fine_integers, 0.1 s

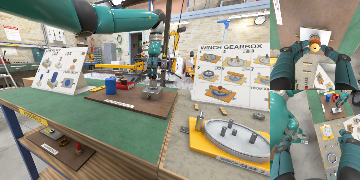R 367 -109 466, -10 62 -78, 99 17 1, 126, tips 0 -75 146, 12 74 147, -12 74 147. L 593 369 122, 0 0 -100, 91 42 0, 29, tips 0 24 145, 12 -23 147, -12 -22 146. Base. Head 46 17. Camera 172 67 204, 66 69 -30, 72 -70 0
36651,-10857,46646,-16564,-19615,-5876,12610,0,-7490,14558,1152,7362,14674,-1151,7362,14674,59318,36918,12194,16936,26424,2,2947,0,2423,14524,1151,-2266,14683,-1152,-2203,14631,0,0,0,8012,3035

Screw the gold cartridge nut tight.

36630,-10877,46676,-16564,-19615,-5878,12610,0,-7487,14559,1151,7360,14675,-1151,7360,14675,59282,36954,12198,9440,29928,-58,2981,0,2440,14493,1151,-2313,14680,-1151,-2127,14623,-6,-19,1,7987,3026
